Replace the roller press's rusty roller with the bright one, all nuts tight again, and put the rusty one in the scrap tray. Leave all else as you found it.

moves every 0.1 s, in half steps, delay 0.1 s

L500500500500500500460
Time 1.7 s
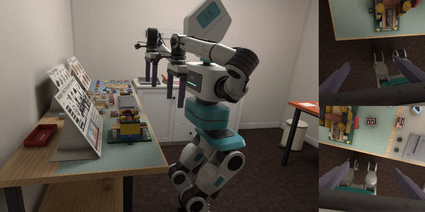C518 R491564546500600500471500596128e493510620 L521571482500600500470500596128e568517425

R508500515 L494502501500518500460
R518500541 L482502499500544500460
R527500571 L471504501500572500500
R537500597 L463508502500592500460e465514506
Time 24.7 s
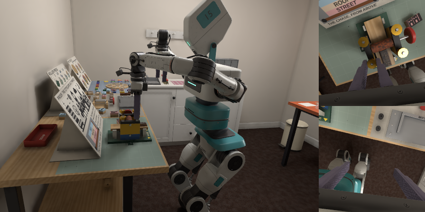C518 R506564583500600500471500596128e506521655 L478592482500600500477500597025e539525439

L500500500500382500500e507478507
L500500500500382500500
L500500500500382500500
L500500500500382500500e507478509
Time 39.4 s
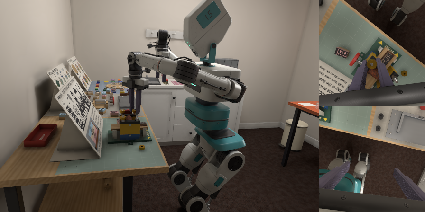C518 R506564583500600500471500596128e506521655 L474593505500600500594500467027e527529451

L500498498498382500500e505478507
L500498498500382500500
L500498498500382500500e507478507
L500498498500382500500
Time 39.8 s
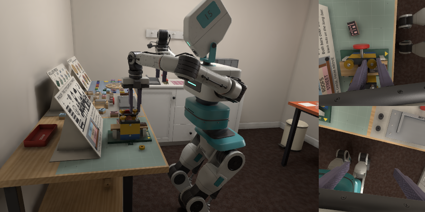C518 R506564583500600500471500596128e506520655 L474593505500600500590500544027e528526452

L500498498500382500500e506476511
L500498498500382498500
L500498498500380498500e506476511
L500498498500380498500
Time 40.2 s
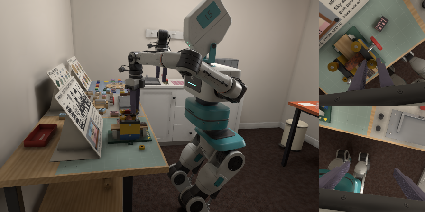C518 R506564583500600500471500596128e506521654 L474593504500600500522500597027e530522454

L500498498500382500500e508474513
L500498498500382500500
L500498500500382500500e510472516
L500498500500382500500
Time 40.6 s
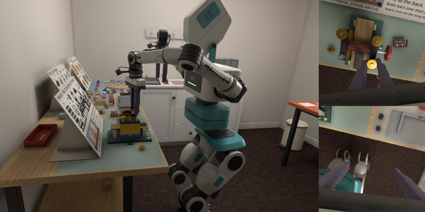C518 R506564583500600500471500596128e506521654 L474593504500600500437500578027e531516457

L500498500500382500500e511472520
L500498500500382500500
L500498500500382500500e510472524
L500498500500390500513
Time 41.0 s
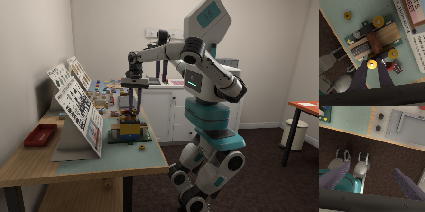C518 R506564583500600500471500596128e506521654 L474593504500600500400500500027e533511461

L500498500500430500500
hold
hold
hold
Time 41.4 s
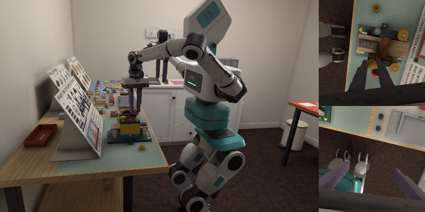C518 R506564583500600500471500596128e506521655 L474592504500600500414500449040e535507464

hold
L500502500500508500500
L500502500500550500500e495508493
L502500500500594500500
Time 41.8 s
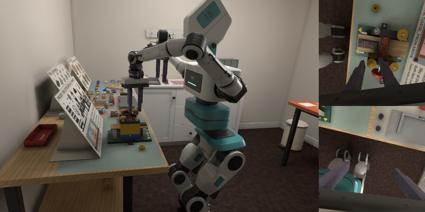C518 R506564583500600500471500596128e506521655 L474592504500600500413500451040e534507463

L500500500500614500500
L500500498498618500500e489528482
L500500498498618500500
L500500500500618500500e490524484
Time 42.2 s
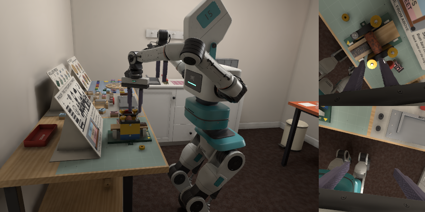C518 R506564583500600500471500596128e506521655 L474592504500600500408500538040e532514458

L500500500500618500500
L500500500500618500500e490524488
L500502500500618498500
L500500500500618500500e491522490
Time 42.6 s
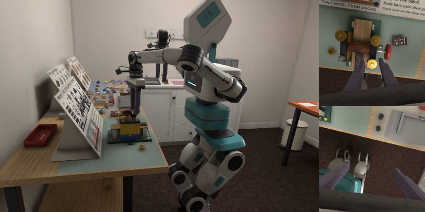C518 R506564583500600500471500596128e506521655 L474592504500600500462500592040e531518455

L500500500500618500500
L500500500500618500500e493520493
L500502500500618500500
L500500500500618502500e495518493
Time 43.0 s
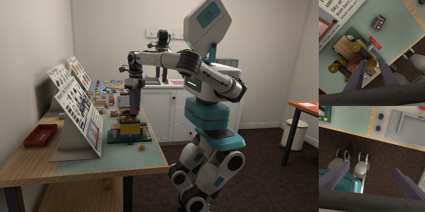C518 R506564583500600500471500596128e506521655 L474592504500600500558500581040e529524453

L500500500500618500500
L500500500500618500500e494516497
L500500500500618500500
L500500500500618500500
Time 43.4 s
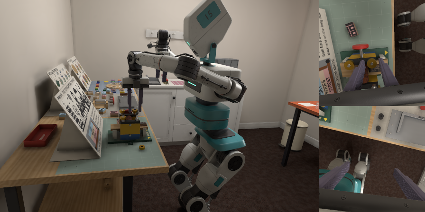C518 R506564583500600500471500596128e506521655 L474592504500600500600500505040e527528452

L500500500500618502500e494516497
L500500500500614502460
L500500500500592500500
L500500500500566500500e498506500
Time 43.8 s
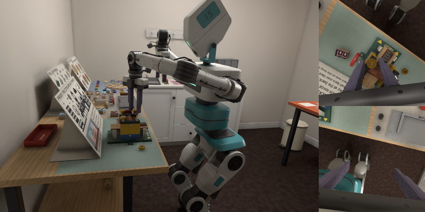C518 R506564583500600500471500596128e506521655 L474592504500600500569500428040e526532451

L500500500500536500500
hold
hold
hold
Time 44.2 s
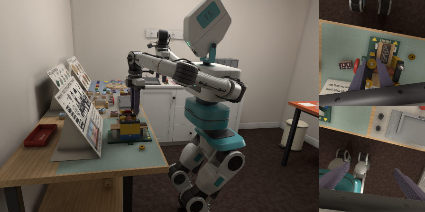C518 R506564583500600500471500596128e506521655 L474592504500600500551500414026e526532451

hold
L500500498500450500500
L500500498500400500500e504484503
L500500500500382500500
L500500500500382500500
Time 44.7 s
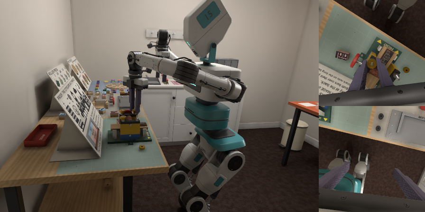C518 R506564583500600500471500596128e506521655 L474592504500600500590500457026e527530451

L500500500500382500500e505480505
L500500500500382500500
L500500500500382500500e505478507
L500500500500382500500
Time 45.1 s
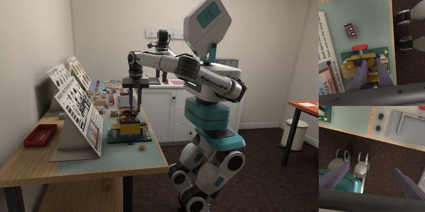C518 R506564583500600500471500596128e506521655 L474592504500600500594500534026e528527452

L500500500500382500500e507478509
L500500500500380500500
L500500500500380498500e506478511
L500500500500382498500
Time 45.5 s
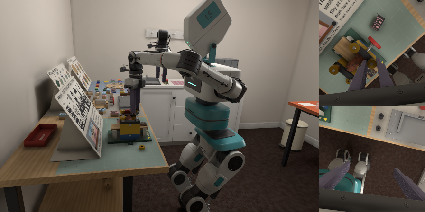C518 R506564583500600500471500596128e506521654 L474592504500600500532500595026e529523453

L500500500500382500500
L498500500500382500500e508474511
L500500498500382500500
L500500498500382500500e510474514
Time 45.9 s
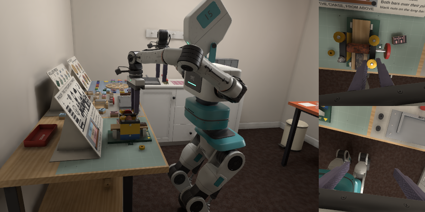C518 R506564583500600500471500596128e506521654 L474592504500600500446500584026e531518456

L500500498500382500500
L500500498500382500500e511472520
L500500498498382500500
L500500498498388500514
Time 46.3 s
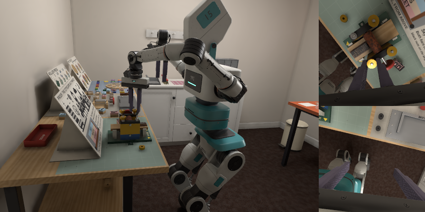C518 R506564583500600500471500596128e506521655 L474592505500600500401500510026e533512459

L500500498500430500500
L500500498500476500500
L500498500
L500498502500510500500
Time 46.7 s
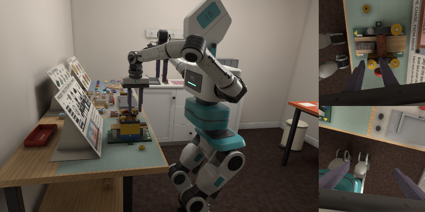C518 R506564583500600500471500596128e506521654 L474592504500600500405500468040e534509462

L500500502500552500500e497506495
L500500500500594500500
L500500498500614500500
L500500498500618500500e491526482
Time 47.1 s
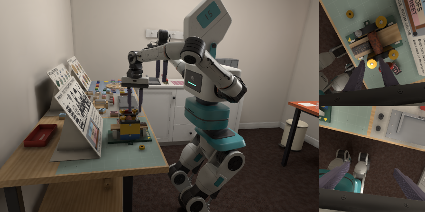C518 R506564583500600500471500596128e506521655 L474592504500600500401500516040e533511460

L500500500500618500500
L500500502500618500500e490524486
L500502500500618500500
L500500500500618500500e492522489
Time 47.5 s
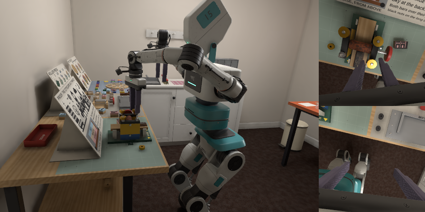C518 R506564583500600500471500596128e506520655 L474592504500600500461500592040e530518455

L500500500500618500500
L500500500500618500500e493520493
L500502500500618500500
L500500500500618500500
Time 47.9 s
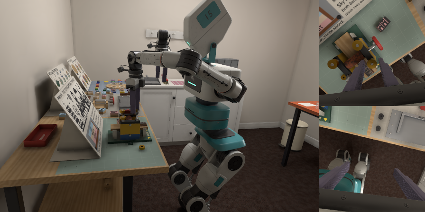C518 R506564583500600500471500596128e506521655 L474592504500600500538500593040e529522454

L500500498500618502500e495518493
L500500500500618502500
L500500500500618500500e494516497
L500500500500618500500
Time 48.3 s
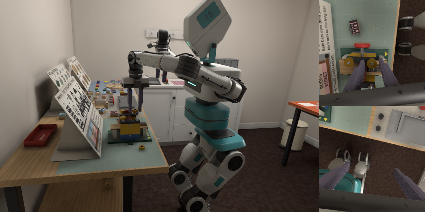C518 R506564583500600500471500596128e506521654 L474592504500600500596500528040e528527452

L500500500500618500500e494516497
L500500500500618500500
L500500500500618500500e494514499
L500502500500618502500
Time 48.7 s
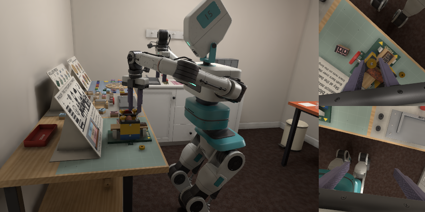C518 R506564583500600500471500596128e506521654 L474592504501600500582500443040e527531451

L500500500500620502500
L500500500500620500500e496514499
L500500500500618500500
L500500500500610500460e498508500
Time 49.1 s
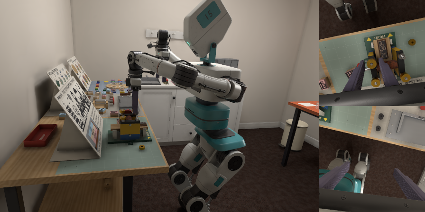C518 R506564583500600500471500596128e506521655 L474592504500600500505500400040e526534451

L500500500500572500500
L500500500500530500500
L500500500500508500500
hold
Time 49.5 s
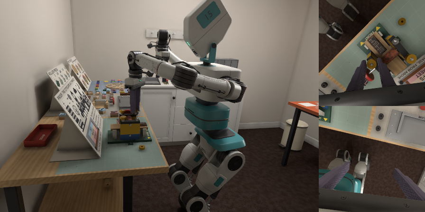C518 R506564583500600500471500596128e506521655 L474592504500600500462500408025e525535451

hold
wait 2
L498500500500450500500
L498500500500400500500e502488502
L498500500500382500500
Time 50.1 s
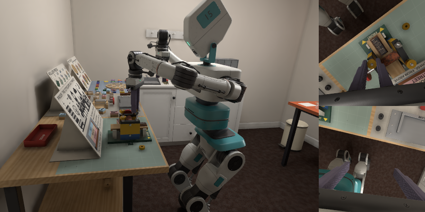C518 R506564583500600500471500596128e506521655 L474592504500600500486500401025e525535451

L498500498500380500500e504484503
L498500498500380500500
L498500498500380500500e506480503
L498500498500380500500
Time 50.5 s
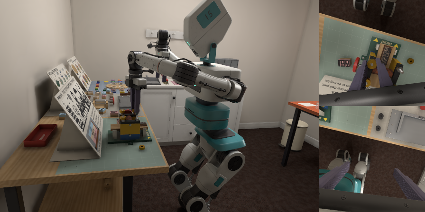C518 R506564583500600500471500596128e506521655 L474592505500600500576500435025e527531451

L498500498500380500500
L498500498500380500500e505480505
L500500498500380500500
L501500496500380500500
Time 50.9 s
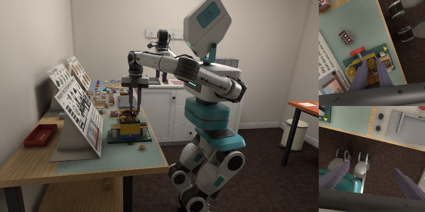C518 R506564583500600500471500596128e506521655 L474592505500600500598500519025e528527452

L501500496500380500500e505480507
L500500498500380500500
L500500498500380498500e507476509
L502500498500380498500
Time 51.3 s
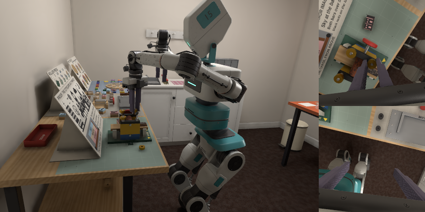C518 R506564583500600500471500596128e506521654 L473592505500600500546500589025e529523453

L502500498500380498500
L502500498500380498500e508476511
L502500498500380498500
L502500498500382500500
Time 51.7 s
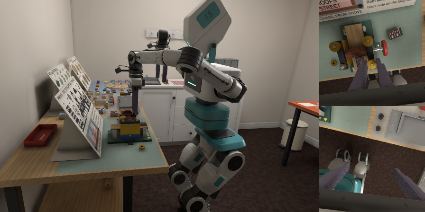C518 R506564583500600500471500596128e506521654 L473592504500600500469500595025e530519455

L502500500500382500500e508474515
L502500500500382498500
L502500500500382500500e509472518
L502500500500382500500
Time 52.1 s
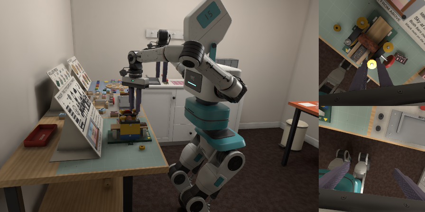C518 R506564583500600500471500596128e506521654 L474592504500600500403500524025e532513459

L500500500500390500515e511474522
L500500500500432500500
L500500500500476500500
hold
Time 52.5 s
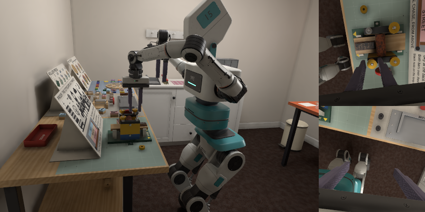C518 R506564583500600500471500596128e506521654 L474592504500600500404500472040e534509462

L500500500500508500500
L500500500500550500500
L500500500500596500500e493520483
L500500500500616500500
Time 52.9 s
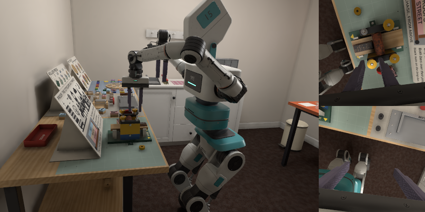C518 R506564583500600500471500596128e506521654 L474592504500600500400500509040e533512460

L500500500500618500500e491524482
L500500500500618500500
L500500500500618500500e492524487
L500500500500618500500
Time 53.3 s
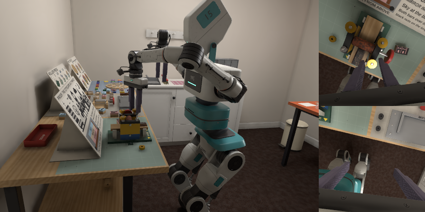C518 R506564583500600500471500596128e506521655 L474592504500600500445500583040e531517456

L500500500500618500500e492524489
L500502500500618500500
L500500500500618500500e491520492
L500500500498618500500
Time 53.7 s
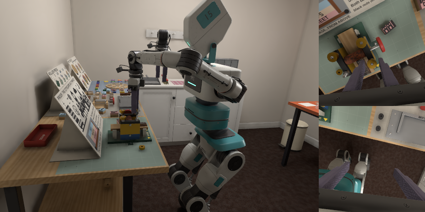C518 R506564583500600500471500596128e506521655 L474592504500600500531500595040e529522453

L500500500500618500500e493518495
L500502500500618500500
L500500500500618500500
L500500500500618500500e494516497
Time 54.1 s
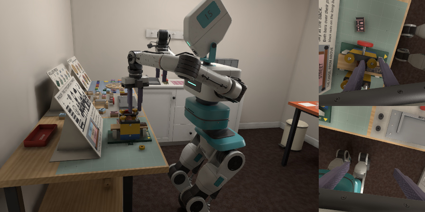C518 R506564583500600500471500596128e506520655 L474592504500600500594500535040e528527452

L500500500500618500500
L500500500500618502500
L500500500500618500500e496514497
L500500500500618500500
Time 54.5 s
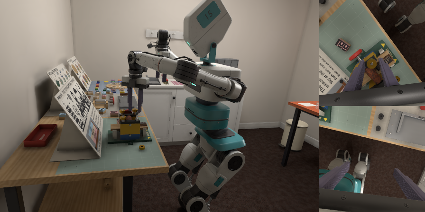C518 R506564583500600500471500596128e506520655 L474592504500600500591500459040e527530451

L500500500500614500460
L500502498500592500500e498510498
L500500500500566500500
L500498502500536500500
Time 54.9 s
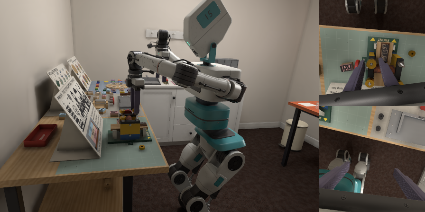C518 R506564583500600500471500596128e506521655 L474592504500600500533500406040e526533451

hold
hold
hold
hold
L500500498500450500500
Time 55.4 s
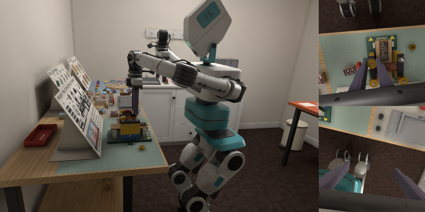C518 R506564583500600500471500596128e506521655 L474592504500600500528500404025e526534451

L500500498500400500500e504486501
L500500498500382500500
L500500498500382500500e506480503
L500500498498382500500
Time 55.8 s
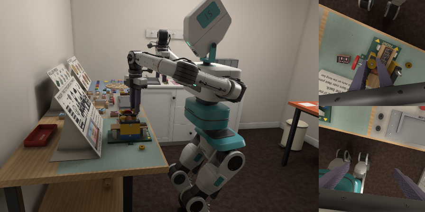C518 R506564583500600500471500596128e506521655 L474592504500600500584500445025e527530451

L500500498498382500500
L500500498500382500500e505480505
L500500498500382500500
L500500498498380500500
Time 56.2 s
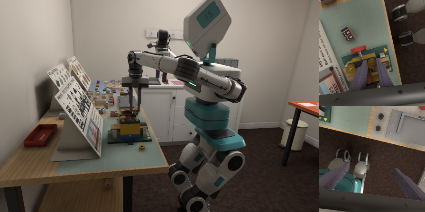C518 R506564583500600500471500596128e506521655 L474592504500600500595500531025e528527452

L500500498498380500500e505478509
L500500498500382500500
L500500498500382500500e507476509
L500500498500382498500
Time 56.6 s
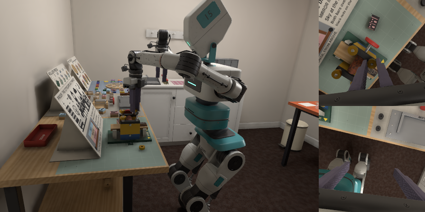C518 R506564583500600500471500596128e506521655 L474592504500600500535500594025e529522454

L500500498500382498500e508474511
L500500498500382500500
L500500498500382500500
L500500500500382500500e510474516
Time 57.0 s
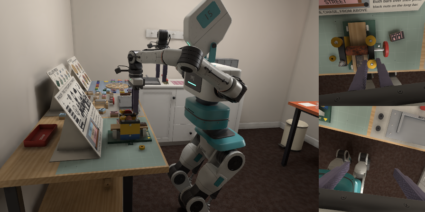C518 R506564583500600500471500596128e506520655 L474592504500600500458500591025e530518455

L500500500500380500500
L500500500500380500500e509472520
L500500500500390500515
L500500500500432500500
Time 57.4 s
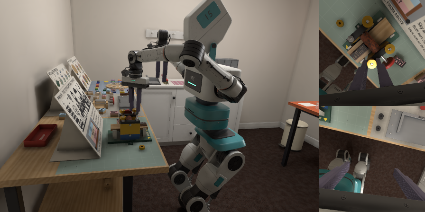C518 R506564583500600500471500596128e506521655 L474592504500600500403500524025e532513459

hold
L500500500500496500500
L500500500
hold
